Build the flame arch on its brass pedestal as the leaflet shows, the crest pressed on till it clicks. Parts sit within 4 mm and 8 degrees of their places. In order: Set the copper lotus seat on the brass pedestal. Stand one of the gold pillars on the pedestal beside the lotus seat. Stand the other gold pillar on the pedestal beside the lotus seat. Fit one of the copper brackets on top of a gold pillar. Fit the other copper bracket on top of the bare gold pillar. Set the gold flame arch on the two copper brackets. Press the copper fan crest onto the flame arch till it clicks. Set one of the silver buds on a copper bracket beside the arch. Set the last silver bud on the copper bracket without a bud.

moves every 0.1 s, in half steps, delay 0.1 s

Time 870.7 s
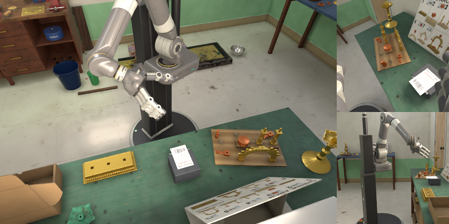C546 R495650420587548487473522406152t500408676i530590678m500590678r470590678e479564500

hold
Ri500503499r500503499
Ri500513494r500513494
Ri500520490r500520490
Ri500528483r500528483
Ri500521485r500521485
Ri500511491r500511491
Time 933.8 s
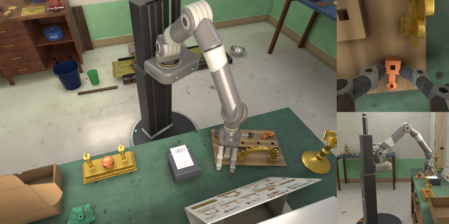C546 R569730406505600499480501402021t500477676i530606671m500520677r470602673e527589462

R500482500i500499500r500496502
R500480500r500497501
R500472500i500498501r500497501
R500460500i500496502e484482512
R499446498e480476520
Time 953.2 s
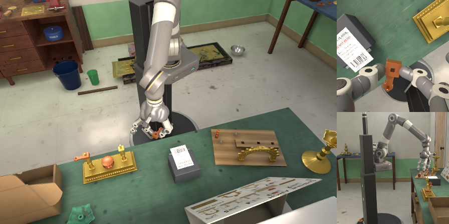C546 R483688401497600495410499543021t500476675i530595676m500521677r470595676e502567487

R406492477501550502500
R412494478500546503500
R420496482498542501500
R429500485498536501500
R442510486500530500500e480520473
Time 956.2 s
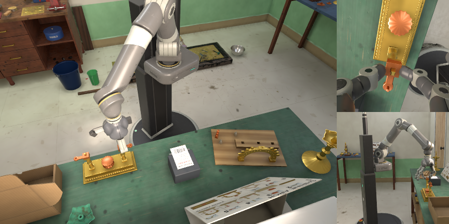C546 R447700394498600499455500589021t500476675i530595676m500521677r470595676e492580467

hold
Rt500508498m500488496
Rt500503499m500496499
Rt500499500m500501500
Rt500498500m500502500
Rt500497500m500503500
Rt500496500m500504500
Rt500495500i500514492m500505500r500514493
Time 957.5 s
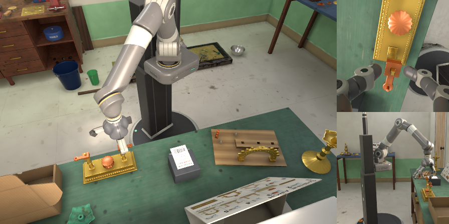C546 R447700394498600499455500589036t500469675i530619662m500529678r470619662e492580467

Ri500504497r500503497
Rr500503497
hold
Rt500502500m500497500r500504496
R500494500i500499501m500496499r500504496
R500488500i500500499m500498500r500505495
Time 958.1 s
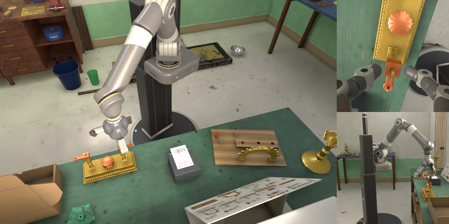C546 R447700394498600499455500589036t500469675i530625657m500529678r470619662e492580467

R500480500t500503499i500499500m500495499r500505496
R500472500t500501501i500501499m500500501r500506495
R503462500500498500500t500503499i500502498m500495499r500504496
R511456502500496500500t500500501m500502501r500504497
R534460502498484507500i500505496
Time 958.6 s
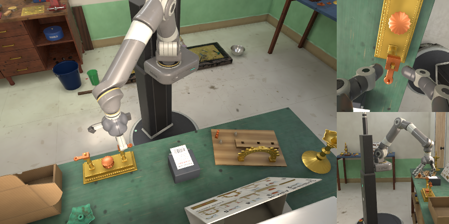C546 R447693394498600499455500589030t500472675i530621660m500525678r470623659e493578469

R558468502492472513500
R578480504489464518500i500504496
R588492507487458520500i500501499
R592500507483456517500
R594502505482456516500
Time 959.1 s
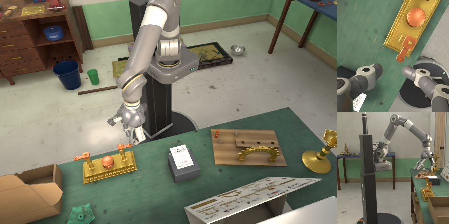C546 R464686394487599489432499573031t500471676i530625657m500526678r470625657e502569483

R593502508481456514500
R593504508480456513500
R592504507478456511500
R590504508477456509500
R590504508476454508500
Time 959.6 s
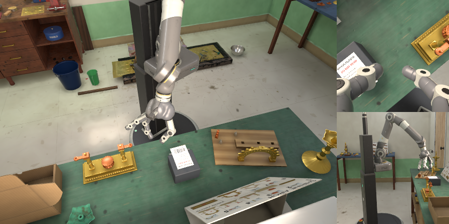C546 R489687395484592464407499538032t500471676i530625657m500526678r470625657e507563498

R589502506476454505500
R589504506476456501500
R592504507476454498500
R592504507479452498500
R591504505480452497500e504502492
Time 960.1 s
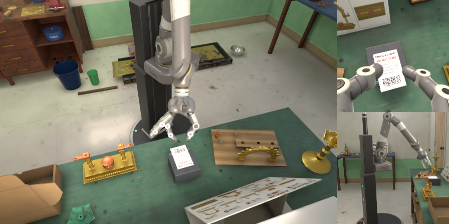C546 R516687396502580440400498494032t500472676i530625657m500526678r470625657e509561506

R594506503484452495500
R600506503488450494500
R596504501491450494500
R597504500492450493500
R599504499492448493500
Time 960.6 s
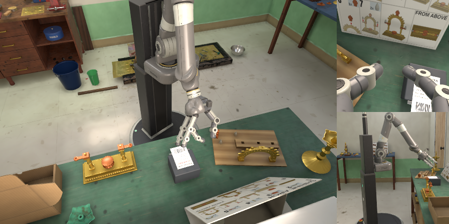C546 R543688397534571438414497450032t500472676i530625657m500526678r470625657e510562501

R599504499492448493500
R596504499494448492500
R596504496494450492500
R595504494496452491500e528534440
R591504495496452491500
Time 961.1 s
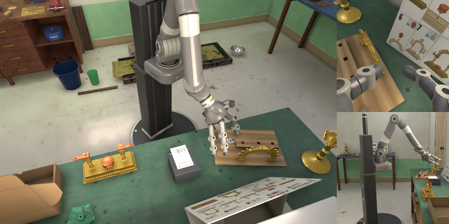C546 R572689398564564458448497415032t500472676i530625657m500526678r470625657e514568487

R582506494497456492500
R571508492497464492500
R562512494498470494500
R552516494498476494500
R535520494499486496500
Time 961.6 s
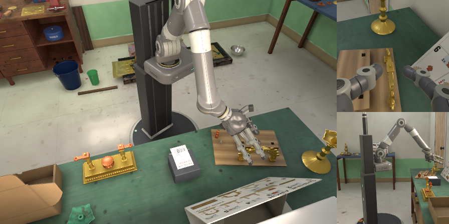C546 R595691398579559486485497401032t500472676i530625657m500526678r470625657e521578473

R516522495500494497500
R507514500
hold
hold
R499500498
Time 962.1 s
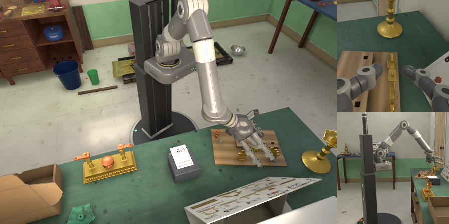C546 R600695398581557492492497400032t500472676i530625657m500526678r470625657e523583467

hold
hold
R504516499
R508534497
R511542494
R509540496
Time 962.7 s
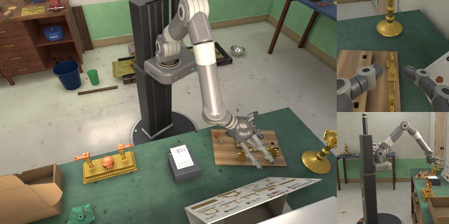C546 R601699397581557492492497400032t500472676i530625657m500526678r470625657e524585465

R507534500
R507530500
R506522498
R504518499
hold
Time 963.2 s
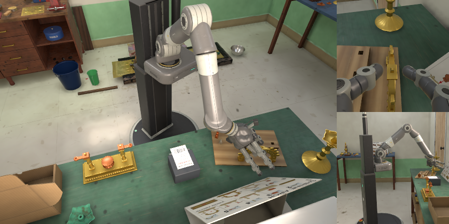C546 R603708396582557492492497400032t500472676i530625657m500526678r470625657e526591460

hold
hold
hold
Rt500505500m500496500
Rt500513500m500488500
Rm500488500
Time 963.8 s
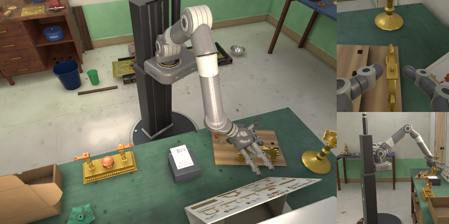C546 R604709396581557491492497400030t500472676i530625657m500526678r470625657e527592459

Rt500506498i500498501m500492497r500498502
Rt500510495i500494505m500484492r500493506
Rt500517491i500493506m500473486
R500500500t500518491i500492506m500472486r500492506
Rt500519492i500492506m500471487r500492506
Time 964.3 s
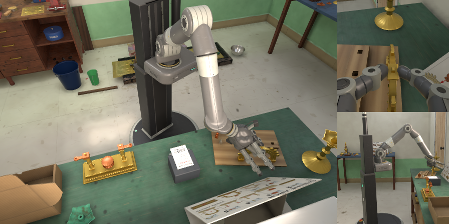C546 R604710396581557491492497400012t500481675i530620661m500517677r470620661e527592459

Ri500492506r500492506
Ri500492505r500492505
Ri500492505r500492505
Ri500492505m500472486r500492505
R500496500i500492505r500492505
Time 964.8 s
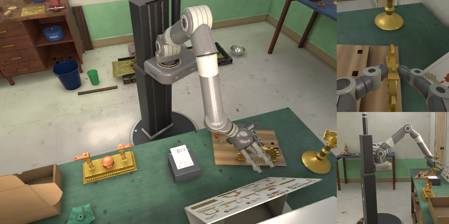C546 R604710396581557491492497400012t500481675i530607670m500516677r470608669e527592459

R500490500i500492504r500492505
R500486500
R498482501
R498480501i500497501r500499500
R498474501
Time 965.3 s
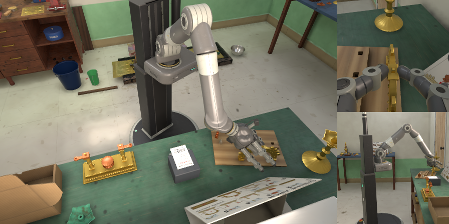C546 R604707396581557491492497400012t500481675i530597675m500516677r470598676e526590461

R493464500500502500500
R484456499500508500500r500498500
R460456500500518500500
R433460500500530500500
R409468498499542498500
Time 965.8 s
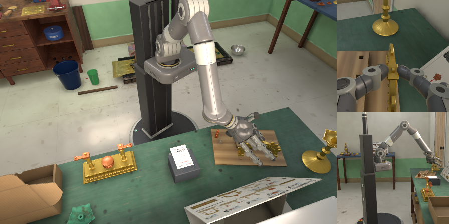C546 R599698396581558485484497401012t500481675i530595676m500516677r470595676e523583467

R396474497500548500500
R393478500500550500500
R393476500500550500500e480460564
R390478499501552502500
R393478497500552503500
